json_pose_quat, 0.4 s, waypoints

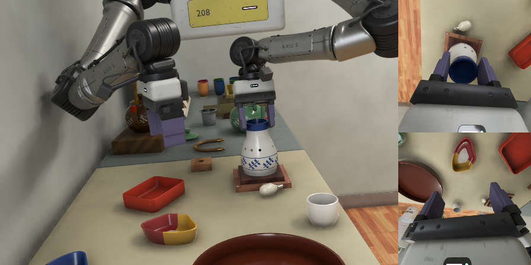R 514 -154 210, 1 2 -100, -94 -35 -1, 94. L 278 38 150, 38 1 -92, 4 -100 1, 56. Base. Camera 1337 -61 424, -97 -4 -26, -1 99 -10
{"right": {"position": [0.514, -0.154, 0.210], "rotation": [0.009, -0.820, 0.572, 0.002], "gripper": 0.094}, "left": {"position": [0.278, 0.038, 0.150], "rotation": [0.001, -0.981, -0.020, -0.194], "gripper": 0.056}, "base": [0.000, 0.000, 0.000]}

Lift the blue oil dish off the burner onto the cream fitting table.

{"left": {"position": [0.283, 0.032, 0.169], "rotation": [0.003, -0.980, -0.019, -0.197], "gripper": 0.054}, "base": [-0.001, 0.000, 0.000]}
